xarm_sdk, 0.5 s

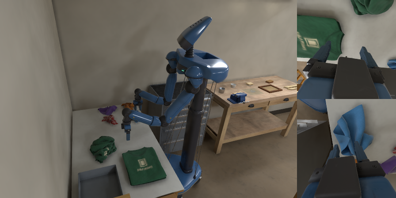R 385 -342 96, 0 -1 -100, 96 28 0, 50. L 579 154 176, 0 0 -100, 0 -100 0, 94. Base. Camera 752 1410 1206, -23 -85 -48, -97 25 3
right.set_servo_cartesian([385.4, -341.9, 95.6, -179.8, 0.4, 106.1])
right.set_gripper_position(448)
left.set_servo_cartesian([579.1, 154.1, 175.7, 180.0, 0.0, 0.0])
left.set_gripper_position(850)
base.move(0.0, 0.0, 0.0)

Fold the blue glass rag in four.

right.set_servo_cartesian([383.5, -341.8, 54.2, -180.0, 0.0, 106.0])
left.set_servo_cartesian([579.3, 154.0, 175.6, 180.0, 0.0, 0.0])
base.move(0.0, 0.1, 0.0)
